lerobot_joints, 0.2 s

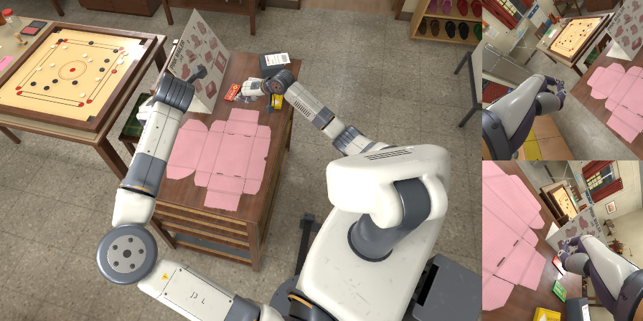R joints 28 36 -1 82 41 -60 -33, 665 -455 988, 29 -25 -93, 91 39 18, 0, tips 33 78 95, 28 107 124, 5 40 64, -10 38 59, -22 37 55. L joints 114 12 -88 78 -103 86 -114, 616 -20 1301, 0 0 -100, -100 0 0, 0, tips 33 -78 94, 28 -107 124, 5 -40 64, -10 -37 59, -22 -38 54. Torso joints 790. Base. Camera 98 271 1965, 36 -40 -84, -81 -59 -7
{"right_j1.pos": 27.9, "right_j2.pos": 36.3, "right_j3.pos": -1.0, "right_j4.pos": 81.8, "right_j5.pos": 40.8, "right_j6.pos": -60.3, "right_j7.pos": -33.0, "right_grip.pos": 0, "right_thumb_x.pos": 32.7, "right_thumb_y.pos": 77.8, "right_thumb_z.pos": 94.5, "right_index_x.pos": 28.2, "right_index_y.pos": 106.9, "right_index_z.pos": 123.8, "right_middle_x.pos": 5.2, "right_middle_y.pos": 40.4, "right_middle_z.pos": 64.0, "right_ring_x.pos": -9.7, "right_ring_y.pos": 38.0, "right_ring_z.pos": 58.5, "right_little_x.pos": -22.2, "right_little_y.pos": 37.4, "right_little_z.pos": 54.8, "left_j1.pos": 113.7, "left_j2.pos": 12.3, "left_j3.pos": -88.1, "left_j4.pos": 78.0, "left_j5.pos": -102.6, "left_j6.pos": 86.4, "left_j7.pos": -114.1, "left_grip.pos": 0, "left_thumb_x.pos": 32.9, "left_thumb_y.pos": -78.2, "left_thumb_z.pos": 94.5, "left_index_x.pos": 28.3, "left_index_y.pos": -107.0, "left_index_z.pos": 123.7, "left_middle_x.pos": 5.2, "left_middle_y.pos": -40.1, "left_middle_z.pos": 64.2, "left_ring_x.pos": -9.7, "left_ring_y.pos": -37.4, "left_ring_z.pos": 58.5, "left_little_x.pos": -22.2, "left_little_y.pos": -37.8, "left_little_z.pos": 54.3, "t1.pos": 790.1, "forward.pos": 0.0, "left.pos": 0.0, "turn_left.pos": 0.0}

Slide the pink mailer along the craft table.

{"right_j1.pos": 28.3, "right_j2.pos": 34.8, "right_j3.pos": -0.2, "right_j4.pos": 81.2, "right_j5.pos": 40.5, "right_j6.pos": -62.5, "right_j7.pos": -36.0, "right_grip.pos": 0, "right_thumb_x.pos": 33.2, "right_thumb_y.pos": 78.1, "right_thumb_z.pos": 95.2, "right_index_x.pos": 29.1, "right_index_y.pos": 111.6, "right_index_z.pos": 121.1, "right_middle_x.pos": 5.2, "right_middle_y.pos": 40.4, "right_middle_z.pos": 63.9, "right_ring_x.pos": -9.8, "right_ring_y.pos": 38.1, "right_ring_z.pos": 58.4, "right_little_x.pos": -21.9, "right_little_y.pos": 37.2, "right_little_z.pos": 55.2, "left_j1.pos": 113.7, "left_j2.pos": 12.3, "left_j3.pos": -88.1, "left_j4.pos": 78.0, "left_j5.pos": -102.6, "left_j6.pos": 86.4, "left_j7.pos": -114.1, "left_grip.pos": 0, "left_thumb_x.pos": 32.8, "left_thumb_y.pos": -77.9, "left_thumb_z.pos": 94.3, "left_index_x.pos": 28.9, "left_index_y.pos": -111.7, "left_index_z.pos": 121.0, "left_middle_x.pos": 5.2, "left_middle_y.pos": -40.7, "left_middle_z.pos": 63.7, "left_ring_x.pos": -9.7, "left_ring_y.pos": -37.2, "left_ring_z.pos": 59.1, "left_little_x.pos": -22.1, "left_little_y.pos": -37.9, "left_little_z.pos": 54.2, "t1.pos": 790.3, "forward.pos": 0.0, "left.pos": -0.1, "turn_left.pos": 0.0}
